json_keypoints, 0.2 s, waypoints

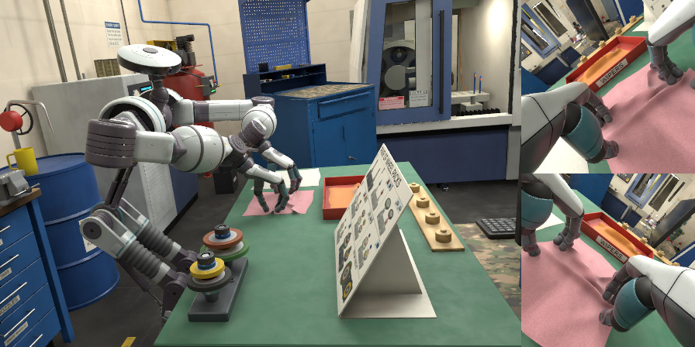R 570 -295 21, 0 1 -100, 100 5 0, 19, tips 21 38 153, 30 77 154, 6 77 154. L 611 -116 21, 0 0 -100, -96 29 0, 39, tips 21 -29 153, 30 -88 155, 6 -88 154. Base. Camera 668 -1687 546, -9 96 -28, 99 6 -11
{"right": {"points": [569.2, -296.1, 140.8, 550.0, -296.1, 20.7, 589.0, -294.2, 20.8], "thumb": [21.2, 37.8, 153.5], "index": [29.8, 77.2, 154.2], "middle": [5.9, 77.3, 154.4]}, "left": {"points": [610.9, -115.6, 140.6, 582.5, -107.5, 20.6, 638.8, -124.6, 20.6], "thumb": [21.2, -28.7, 153.4], "index": [29.9, -87.8, 154.6], "middle": [5.7, -88.1, 154.3]}, "base": [0.0, 0.0, 0.000]}

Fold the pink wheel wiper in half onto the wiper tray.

{"right": {"points": [569.9, -296.8, 137.8, 550.4, -296.9, 17.8, 589.9, -294.9, 17.9], "thumb": [21.4, 38.0, 152.8], "index": [29.8, 76.5, 154.6], "middle": [5.9, 78.3, 154.4]}, "left": {"points": [611.3, -115.7, 137.3, 590.7, -110.0, 17.4, 630.8, -122.2, 17.3], "thumb": [22.2, -41.7, 150.4], "index": [29.9, -79.8, 152.6], "middle": [5.7, -84.0, 153.3]}, "base": [0.1, 0.0, 0.000]}
